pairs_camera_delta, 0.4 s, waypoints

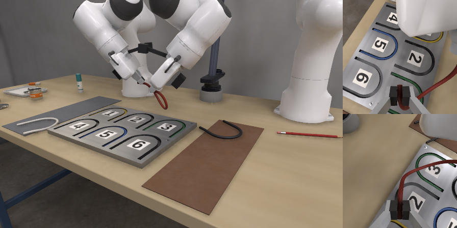R -104 -116 787, 63 73 28, 2 35 -94, 6. L -50 -78 679, -63 68 37, 18 -34 92, 6. Camera 305, -2 -94 -35

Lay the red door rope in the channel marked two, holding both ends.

R: position x=-69 y=+18 z=+15 rotation rx=+1.1 ry=-20.6 rz=-14.2 grip=-6 | L: position x=-39 y=-4 z=+74 rotation rx=+0.0 ry=-19.9 rz=-7.6 grip=-6
